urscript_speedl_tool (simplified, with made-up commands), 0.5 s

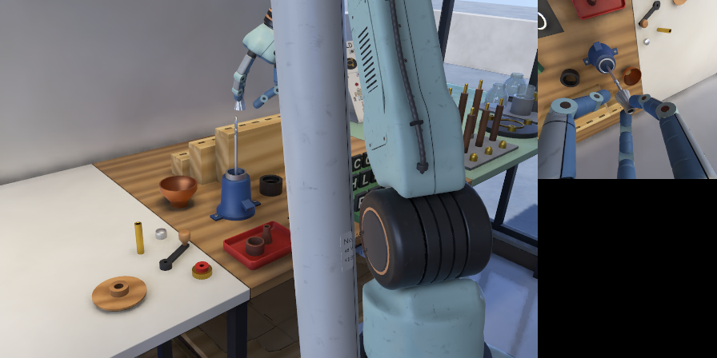R -48 270 1010, -44 90 3, -89 -44 8, 26, tips 0 -36 147, 13 4 147, -13 5 148. Base. Camera 552, 1 42 91, 100 -3 0

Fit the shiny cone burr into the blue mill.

speedl(in_tool([-0.003, 0.002, 0.024, 0.00, 0.00, 0.00]), a=5)
rq_move(234)
set_thumb([0.000, 0.000, 0.000])
set_index([0.000, 0.000, 0.000])
set_middle([0.000, 0.000, 0.000])
set_base([0.000, 0.000, 0.000])
